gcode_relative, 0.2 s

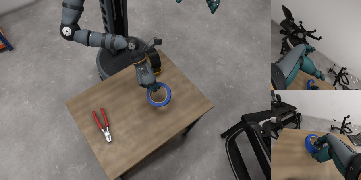R 478 -127 99, 19 32 -93, 92 -39 5, 14, tips 16 32 124, 24 62 125, 6 60 126, -9 41 57, -21 40 52. L 447 28 453, 57 -74 -35, -80 -60 -3, 96, tips 15 12 123, 21 -106 124, 4 -106 125, -13 -107 122, -28 -104 102. Camera 797 -462 900, -39 27 -88, 57 82 0

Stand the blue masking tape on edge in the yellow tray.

T1 G91 G1 X-25.0 Y1.6 Z12.2 A7.4 B2.8 C-2.9 S0.2
T1 M100 (ring) -1.0 0.6 -0.3
T1 M100 (little) -0.5 1.0 -0.7
